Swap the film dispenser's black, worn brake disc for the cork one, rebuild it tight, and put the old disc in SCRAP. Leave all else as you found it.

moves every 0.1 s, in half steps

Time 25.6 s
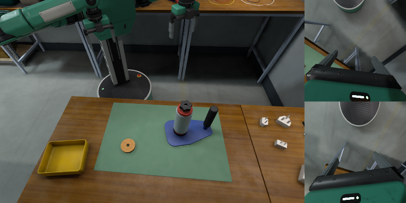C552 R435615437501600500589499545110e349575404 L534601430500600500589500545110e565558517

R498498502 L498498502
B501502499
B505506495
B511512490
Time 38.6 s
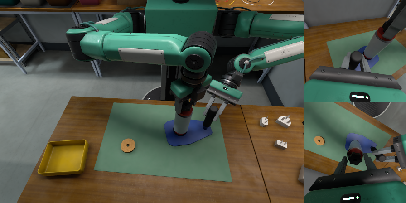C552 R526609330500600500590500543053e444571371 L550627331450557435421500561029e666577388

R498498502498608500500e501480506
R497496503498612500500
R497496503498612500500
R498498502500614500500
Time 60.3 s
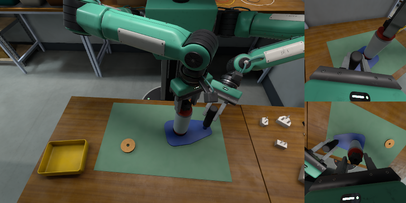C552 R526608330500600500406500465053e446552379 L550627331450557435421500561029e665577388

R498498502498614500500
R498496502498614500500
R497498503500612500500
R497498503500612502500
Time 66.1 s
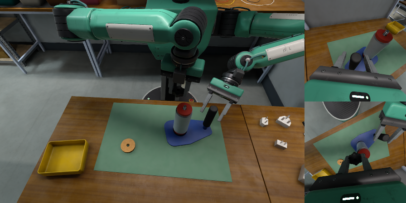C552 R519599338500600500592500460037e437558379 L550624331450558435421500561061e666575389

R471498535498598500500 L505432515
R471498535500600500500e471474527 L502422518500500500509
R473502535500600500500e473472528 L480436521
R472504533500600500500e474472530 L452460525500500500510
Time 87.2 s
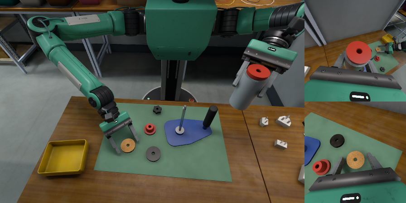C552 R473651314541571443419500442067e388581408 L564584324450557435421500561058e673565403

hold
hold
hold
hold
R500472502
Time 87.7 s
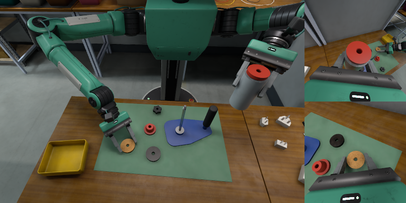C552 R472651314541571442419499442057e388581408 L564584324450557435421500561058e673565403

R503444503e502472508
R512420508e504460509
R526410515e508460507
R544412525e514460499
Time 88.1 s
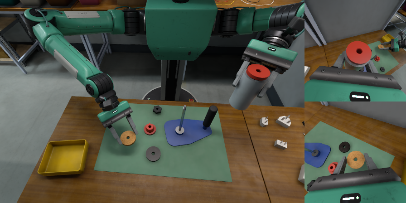C552 R476634315541571442419499442057e389574411 L564584324450557435421500561058e673565403

R558422533e519458494
R567428537e524458489
R572430540e528456486
R572430540e532454485
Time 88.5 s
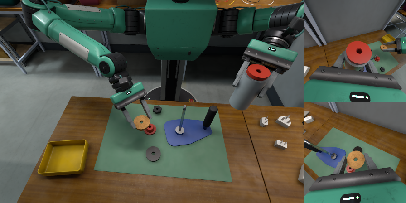C552 R491618323541571442419500442057e393564409 L564584324450557435421500561058e673565403

R570430540e536452486
R570432540e538452486
R572434540e544452484
R577448543e549454481
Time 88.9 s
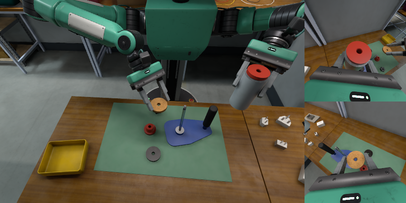C552 R506604331541571442419500442057e401553407 L564584324450557435421500561058e673565403

R577466543500500500500e551458479
R565482537
R547494527
R524498515
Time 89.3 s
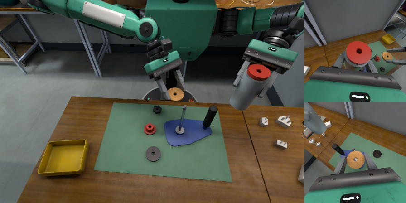C552 R519601338541571442419500442057e410546403 L564584324450557435421500561058e673565403

hold
hold
R498498502
hold
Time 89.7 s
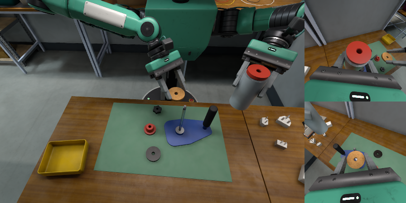C552 R519601338541571443419500442057e411546403 L564584324450557435421500561058e673565403

hold
hold
hold
R513498483
R527498464
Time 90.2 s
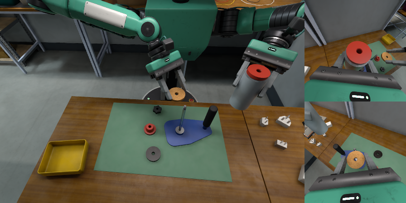C552 R520601338541571442419500442057e412546402 L564584324450557435421500561058e673565403

R533502456
R530506459e538500469
R517512476
R505518495
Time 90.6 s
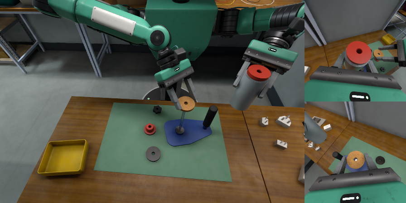C552 R527603329541571443419500442057e420546396 L564584324450557435421500561058e673565403

R499522504
R497528503
R500546502
R500562502
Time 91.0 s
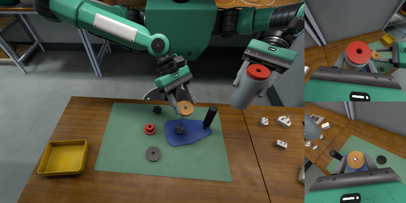C552 R527608329541571442419500442057e420549393 L564584324450557435421500561058e673565403

R498580502e506536472
R498592502e505546468
R499596504e505556464
R499592504e503562465
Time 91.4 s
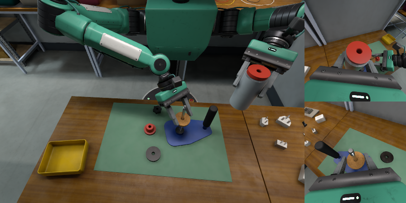C552 R527629328541571442419500442056e421558387 L564584324450557435421500561058e673565403

R499582504e503560469
R499568504e503550477
R499548504e503534485
R499530504500500500520
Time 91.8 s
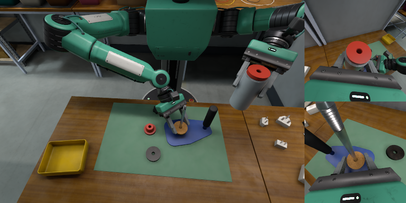C552 R527643328541571442419500442056e421569382 L564584324450557435421500561058e673565403

R499514504
hold
hold
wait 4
R498498500
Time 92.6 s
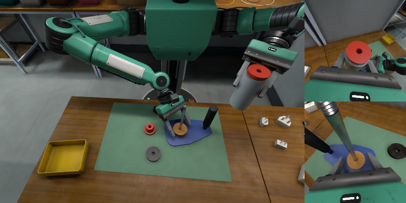C552 R527646329541571442419500442076e421570381 L564584324450557435421500561058e673565403

hold
hold
hold
R484480522
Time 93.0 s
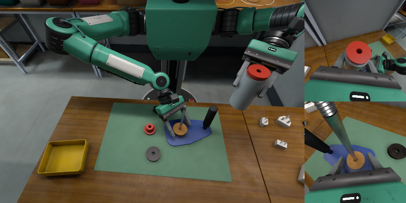C552 R526646329541571442419500442076e421570381 L564584324450557435421500561058e673565403

R470464541
R454454551e450470545
R442456551e440470556
R424474537e430488562
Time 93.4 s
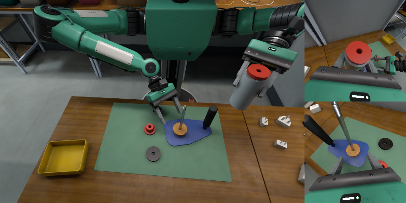C552 R516637339541571442419499442076e411565390 L564584324450557435421500561058e673565403

R408498520e423506568
R397512508e422516574
R399516505e426520575
R417512506e440530562
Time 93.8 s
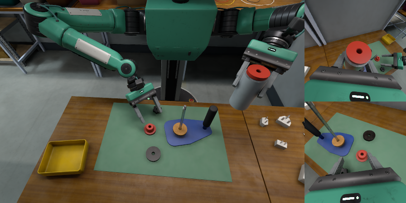C552 R495640340541571442419500442076e394568406 L564584324450557435421500561058e673565403

R442508504502500500500e451534547
R468506503
R490502500500500500500
hold
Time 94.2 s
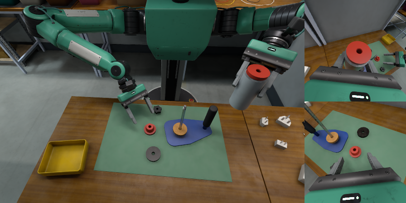C552 R489641340541571443419500442076e388573413 L564584324450557435421500561058e673565403

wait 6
R500498502
hold
hold
R510510490
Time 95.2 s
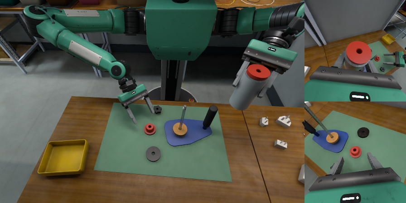C552 R489641340541571443419500442076e388572413 L564584324450557435421500561058e673565403

R520522477
R524532468
R523536466500500500493
R517534474
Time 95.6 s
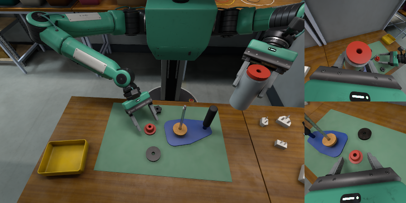C552 R493648334541571443419500442073e393576404 L564584324450557435421500561058e673565403

R511526485e517516474
R505512495e511506485
Re507504492
hold
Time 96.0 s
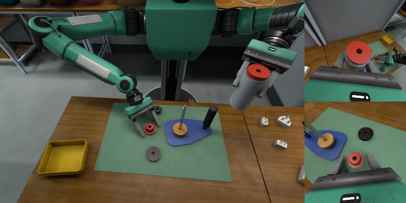C552 R495651331541571443419500442069e395578401 L564584324450557435421500561058e673565403

R498498502500500500469
hold
hold
hold
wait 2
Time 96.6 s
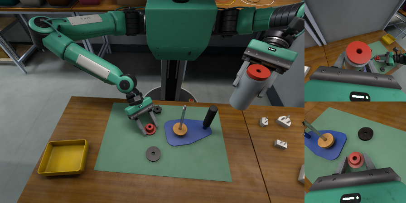C552 R495651331541571443419500442050e395578401 L564584324450557435421500561058e673565403

R500474502
R500448502e501462512
R503424505e504446518
R510412506e510442516
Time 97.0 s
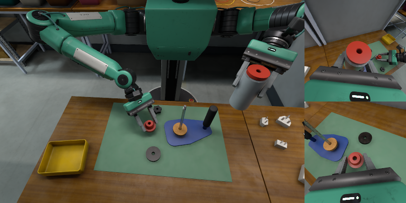C552 R495642332541571443419500442050e395571403 L564584324450557435421500561058e673565403

R518404506e515442513
R526404509e519442510
R531406510e522444509
R533406511e524448509
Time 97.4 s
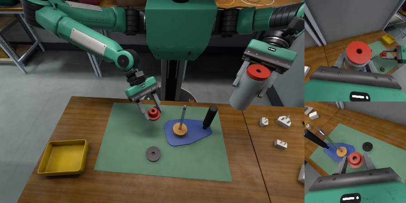C552 R500622333541571443419500442050e398559407 L564584324450557435421500561058e673565403

R534408513e526452507
R540412514e529454502
R553434517e539458490
R563454519e549462479
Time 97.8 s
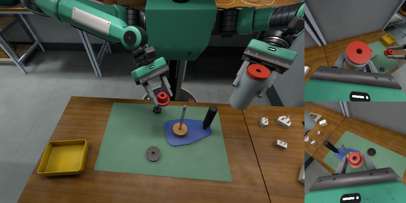C552 R509604336541571443419500442050e404548407 L564584324450557435421500561058e673565403

R559476518e546470478
R546492515
R525498511
hold
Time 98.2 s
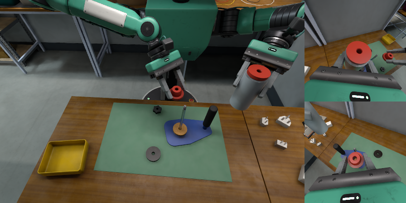C552 R520601339541571443419500442050e412543404 L564584324450557435421500561058e673565403

hold
hold
hold
hold
hold
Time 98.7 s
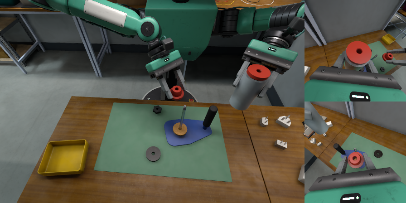C552 R520601339541571443419500442050e412543404 L564584324450557435421500561058e673565403

R513498483
R527498464
R533500454
R530504457
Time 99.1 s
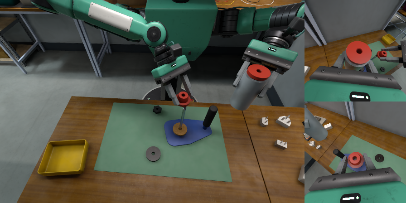C552 R525602331541571443419500442050e417544399 L564584324450557435421500561058e673565403

R517510474
R505518493
R498522502e507504492
R499526504
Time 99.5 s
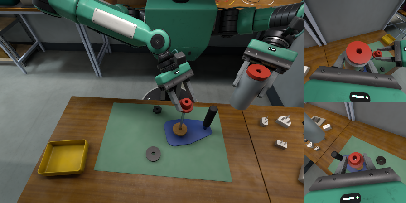C552 R527606328541571443419500442050e420545396 L564584324450557435421500561058e673565403

R498540502
R498556500
R500576500
R500590502e509544465
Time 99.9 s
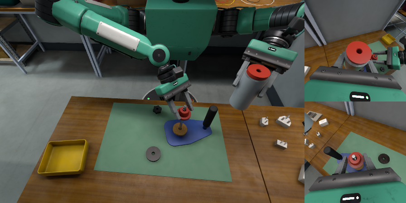C552 R527620328541571443419500442050e421550391 L564584324450557435421500561058e673565403

R500594502e508550463
R500592502e507558464
R500578502e503556469
R498564502e503550475
